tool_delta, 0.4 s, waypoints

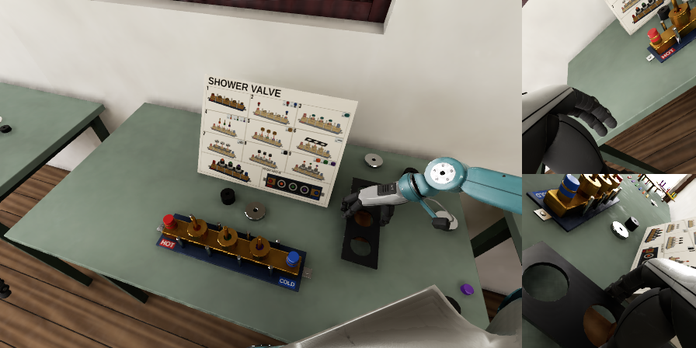R 273 579 335, 0 100 0, -95 0 31, 79, tips 15 0 125, 23 94 127, 6 93 125. L -466 467 86, 0 100 0, -13 0 -99, 56, tips 15 -11 124, 24 -82 126, 6 -83 125. Base. Head -19 50. Camera 621, 0 77 64, 100 0 0

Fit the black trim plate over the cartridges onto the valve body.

R500528422503499521485t500534498i499491501m500481497 L500500500500500500499t501501500i500500500m500500500 B500500500
